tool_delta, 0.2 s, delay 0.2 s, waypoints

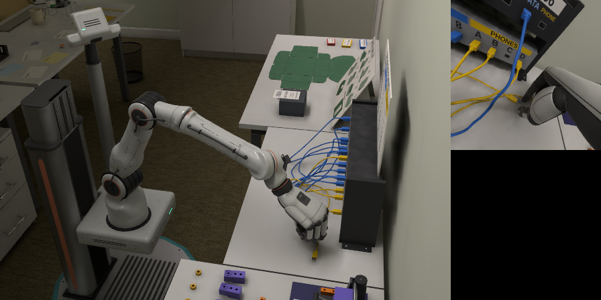R 228 1123 1199, 5 100 4, 86 -3 -51, 4, tips 21 48 176, 22 85 178, 9 62 106, -14 57 94, -30 56 85. Base. Camera 1144, -2 55 83, 100 3 0

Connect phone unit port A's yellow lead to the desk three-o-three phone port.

R504499500500500500511t500493500i499504500m500500500r500500500l500500500 B500500500
